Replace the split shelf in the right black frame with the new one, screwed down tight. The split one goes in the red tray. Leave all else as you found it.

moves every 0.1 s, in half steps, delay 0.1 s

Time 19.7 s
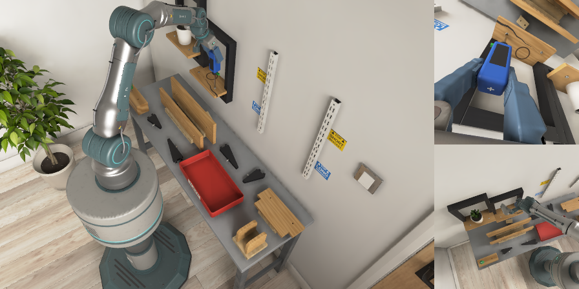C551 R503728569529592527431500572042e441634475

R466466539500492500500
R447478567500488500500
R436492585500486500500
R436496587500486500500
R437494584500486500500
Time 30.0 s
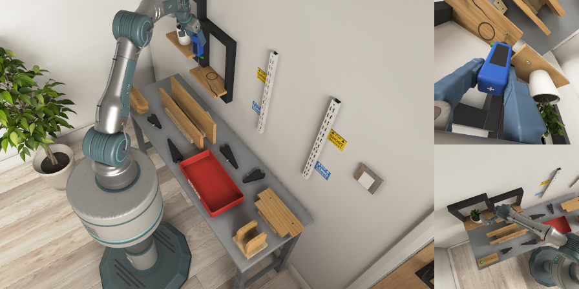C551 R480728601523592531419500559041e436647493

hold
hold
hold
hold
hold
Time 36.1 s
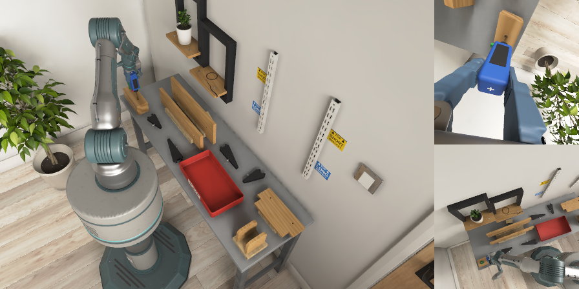C551 R388790596477593530421500439042e407662509

R500528498500500500519
R500510498
hold
hold
hold
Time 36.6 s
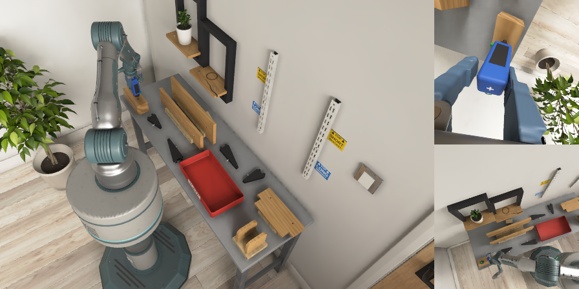C551 R388797596477593529421500439061e407667512

hold
hold
hold
R494474492
R492448490500500500491
R508418502
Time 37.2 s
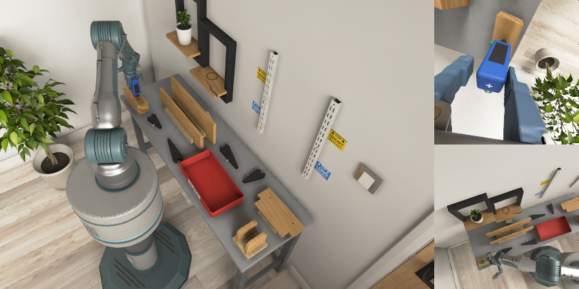C551 R387792595477593530421500439061e407664510

R535408519500498500472
R566422541498496501500
R584454551495496503489
R576512545486496507500
R553564527477494511500
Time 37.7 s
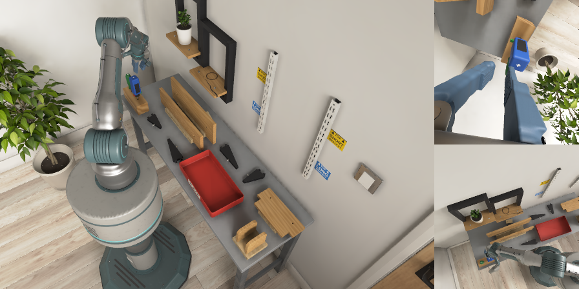C551 R401777604475593526423497437024e414661508

R526604510473494516500
R510620500473494516496
R503620495478494515500
R500606492482494514500
R489578485491498510500
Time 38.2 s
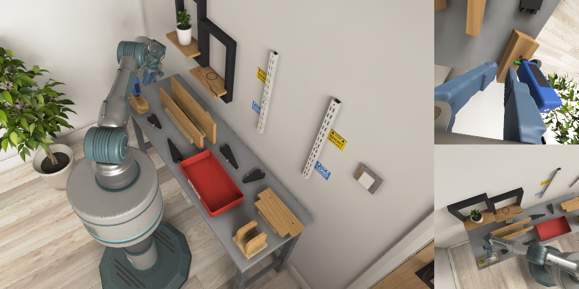C551 R406806607461592502429471436020e423694523

R480548481497500505500
R476520480
R479508483
R483502486
R483504484
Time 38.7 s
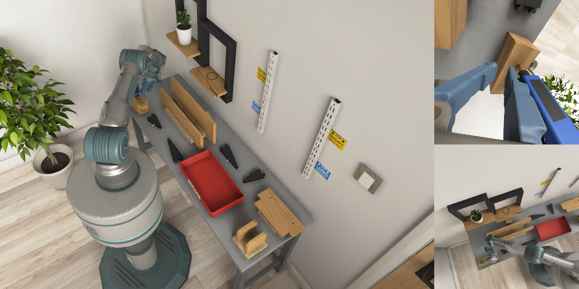C551 R402816603458591499430467437020e422705525

hold
hold
hold
R497496495
hold
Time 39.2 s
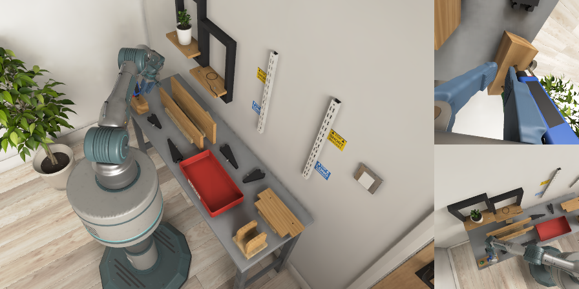C551 R400817602458591499430467437020e421703525

R508490502
R523476514500498498500
R542456512501494488500
R558438498500486467500
R564426482500480451500
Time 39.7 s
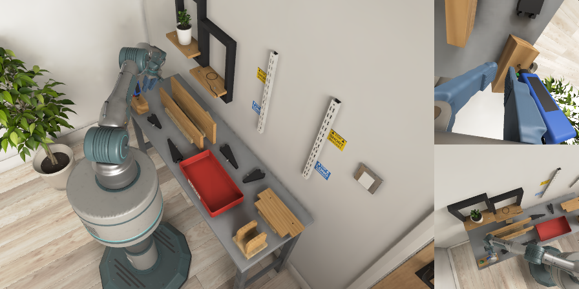C551 R406811604464593498430471434020e422702524

R562420472501474443500
R566420466504472439500
R566418466505470437500
R566418466504468439500
R565418468504466441500
